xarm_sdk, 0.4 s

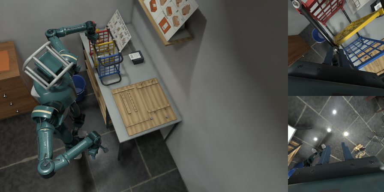R 367 -345 366, 3 -27 -96, -16 -95 26, 36. L 114 629 366, 4 11 -99, 94 -35 0, 20. Base. Camera 537 -702 1854, 6 51 -86, 98 13 14
right.set_servo_cartesian([367.4, -344.6, 365.9, 165.0, -3.9, -8.2])
right.set_gripper_position(280)
left.set_servo_cartesian([113.9, 628.9, 365.7, 179.8, -6.7, 69.8])
left.set_gripper_position(153)
base.move(0.0, 0.0, 0.0)

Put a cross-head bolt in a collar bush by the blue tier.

right.set_servo_cartesian([367.4, -344.8, 365.9, 165.0, -3.9, -8.2])
left.set_servo_cartesian([172.0, 595.4, 385.9, 174.4, -2.9, 69.1])
left.set_gripper_position(184)
base.move(0.0, 0.1, 0.0)
